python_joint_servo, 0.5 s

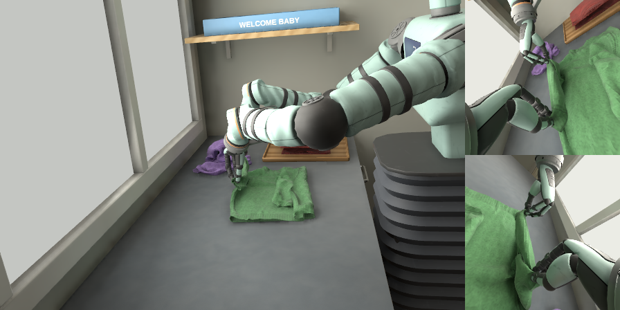R joints 48 24 -25 83 76 -87 8, 570 -86 872, 1 0 -100, 60 80 0, 0, tips 13 28 104, 18 37 104, 3 36 105. L joints 69 46 -70 88 87 -51 17, 553 73 869, 1 0 -100, -59 81 0, 0, tips 12 -29 105, 19 -39 105, 4 -41 105. Torso joints 251. Base. Camera 323 1092 1290, 21 -92 -32, -98 -19 -9
right.servo_j([0.837, 0.422, -0.432, 1.454, 1.329, -1.523, 0.134])
right.gripper.move(0.000)
right.move_thumb(0.013, 0.028, 0.104)
right.move_index(0.018, 0.037, 0.104)
right.move_middle(0.003, 0.036, 0.105)
left.servo_j([1.211, 0.796, -1.214, 1.541, 1.512, -0.895, 0.295])
left.gripper.move(0.000)
left.move_thumb(0.012, -0.029, 0.105)
left.move_index(0.019, -0.039, 0.105)
left.move_middle(0.004, -0.041, 0.105)
torso.move(0.251)
base.move(0.000, 0.000, 0.000)

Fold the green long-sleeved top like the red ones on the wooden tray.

right.servo_j([0.755, 0.457, -0.448, 1.538, 1.453, -1.550, -0.023])
right.move_thumb(0.015, 0.047, 0.097)
right.move_index(0.015, 0.026, 0.098)
right.move_middle(0.005, 0.031, 0.102)
left.servo_j([1.151, 0.822, -1.212, 1.614, 1.600, -0.879, 0.064])
left.move_thumb(0.015, -0.054, 0.095)
left.move_index(0.016, -0.027, 0.099)
left.move_middle(0.004, -0.034, 0.102)
